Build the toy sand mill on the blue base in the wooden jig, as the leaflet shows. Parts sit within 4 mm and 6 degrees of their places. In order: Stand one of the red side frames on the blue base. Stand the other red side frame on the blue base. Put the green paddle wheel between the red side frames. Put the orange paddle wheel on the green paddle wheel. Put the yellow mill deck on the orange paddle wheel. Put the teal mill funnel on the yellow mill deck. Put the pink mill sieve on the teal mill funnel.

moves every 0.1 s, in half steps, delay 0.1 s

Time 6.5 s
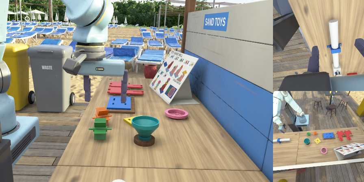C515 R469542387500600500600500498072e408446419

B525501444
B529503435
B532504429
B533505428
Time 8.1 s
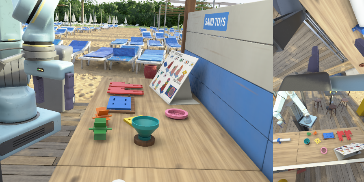C515 R444542381500600500589500454072e403446436

R514502522500492500500
R532506546500482500500
R548508575500472500500
R557510591502466499500
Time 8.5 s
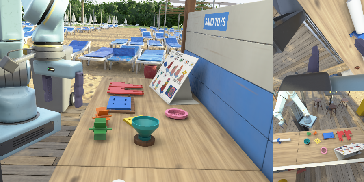C515 R448542388500600500593500462072e404446438

R560508601502460499500
R561508608503456500500
R558508611503456500500
R555506611502458499500
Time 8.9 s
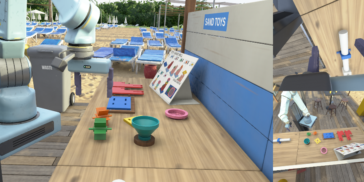C515 R462544410500600501600500493072e406445445

R551506612502456499500
R549506616503456500500
R546506616503456500500e523504509
R543508615503456500500e528506505
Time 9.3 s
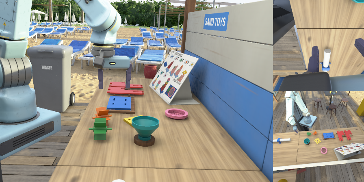C515 R473546435499600502597500526072e410444450

R540508618503458500500e535508507
R538508618501458502500
R535510620501458502500
R533512619503460500500
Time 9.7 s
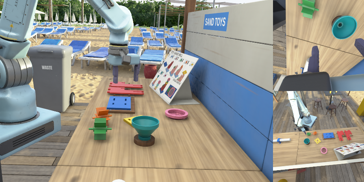C515 R482548461497600503583501556072e418446452

R530512619502462499500
R526514620502462499500
R523516622501462502500
R520516622501464502500
